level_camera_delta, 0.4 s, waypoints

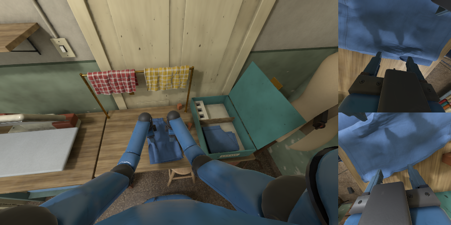R 14 848 444, -5 100 -1, -10 0 100, 71. L -124 843 435, 6 100 3, 26 1 -97, 71. Base. Head -6 53. Camera 929, 0 79 61, 100 0 0

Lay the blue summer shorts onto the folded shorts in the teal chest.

R494514502501494498500 L512518494499513498500 B500501500
